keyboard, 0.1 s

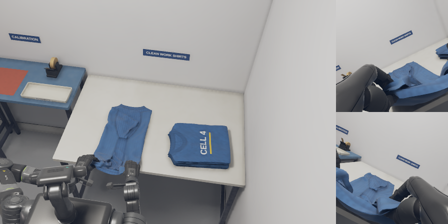R -158 1493 892, -21 82 53, 11 -52 85, 0, tips 15 36 126, 21 51 126, 6 51 127, -13 48 122, -27 49 109. L -320 1493 914, 34 82 46, -11 52 -85, 0, tips 15 -44 122, 24 -55 126, 5 -54 125, -13 -50 122, -28 -51 109. Base. Camera 2444, 3 76 65, 100 -4 0

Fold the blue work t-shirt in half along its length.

R> d1 r8 w6 k3 x1 L> d1 r8 w6 k3 middle 0 1 0
